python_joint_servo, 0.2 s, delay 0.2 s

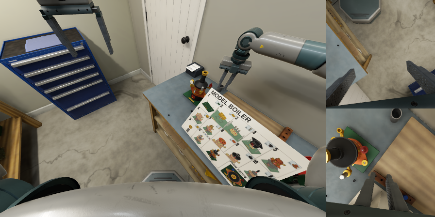R joints 95 53 -95 96 -88 88 68, 629 -362 204, 1 0 -100, -43 -90 0, 27. L joints 128 45 -107 99 -62 97 -119, 567 276 443, 0 0 -100, -16 99 0, 128. Torso joints 738. Base. Camera 130 -1 654, 59 0 -81, 0 -100 0
right.servo_j([1.655, 0.934, -1.664, 1.678, -1.536, 1.530, 1.188])
right.gripper.move(0.027)
left.servo_j([2.236, 0.781, -1.861, 1.724, -1.088, 1.692, -2.081])
left.gripper.move(0.128)
torso.move(0.738)
base.move(0.000, 0.000, 0.000)

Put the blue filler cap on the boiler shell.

right.servo_j([1.667, 1.160, -1.703, 1.985, -1.559, 1.513, 1.146])
left.servo_j([2.237, 0.778, -1.861, 1.719, -1.088, 1.695, -2.082])
torso.move(0.737)
